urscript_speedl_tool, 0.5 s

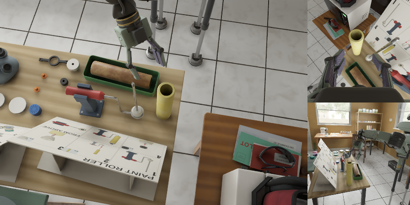R -11 776 390, 33 79 -51, -82 -3 -58, 76. Base. Camera 1790, 1 94 34, 100 -1 0

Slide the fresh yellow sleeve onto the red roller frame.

speedl(in_tool([0.083, -0.026, 0.039, -0.13, 0.11, 0.24]), a=5)
rq_move(94)
set_base([0.000, 0.000, 0.000])
